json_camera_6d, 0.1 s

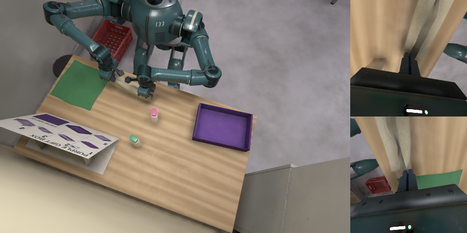R -333 -201 1109, -5 35 94, -33 88 -34, 3. L -147 -118 1098, -6 35 94, 32 -88 34, 3. Base. Camera 1883, 5 -35 -94
{"right": {"position": [-0.333, -0.201, 1.109], "rotation": [0.943, 0.324, -0.073, -0.328, 0.880, -0.343], "gripper": 0.003}, "left": {"position": [-0.147, -0.118, 1.098], "rotation": [-0.945, -0.321, 0.060, 0.322, -0.882, 0.345], "gripper": 0.003}, "base": [0.000, 0.000, 0.000]}

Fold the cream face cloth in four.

{"right": {"position": [-0.325, -0.221, 1.107], "rotation": [0.944, 0.323, -0.073, -0.328, 0.881, -0.341], "gripper": 0.005}, "left": {"position": [-0.141, -0.135, 1.096], "rotation": [-0.945, -0.322, 0.061, 0.322, -0.882, 0.342], "gripper": 0.006}, "base": [0.000, 0.000, 0.000]}
